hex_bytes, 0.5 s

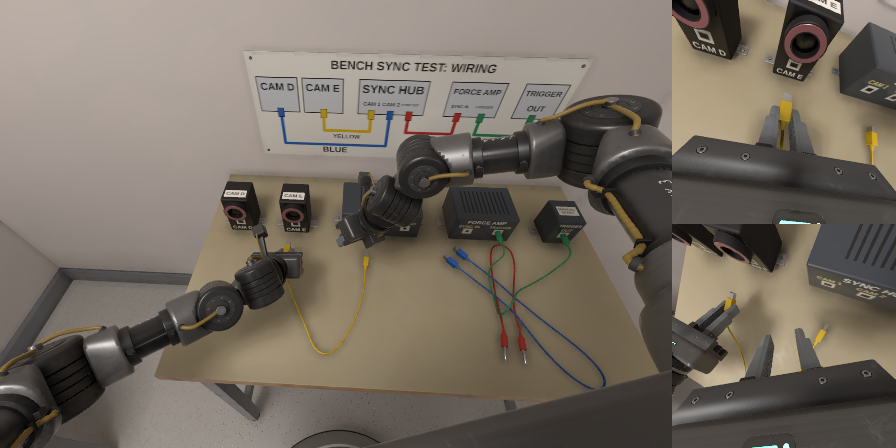R 29 597 440, -34 90 28, 85 17 50, 31. L -122 667 448, 8 65 75, 100 -8 -4, 15. Base. Camera 727, 0 78 63, 100 0 0

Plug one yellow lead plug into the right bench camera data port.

81BA318566CB77963BB888A182A9F88607F889DFF8800800800
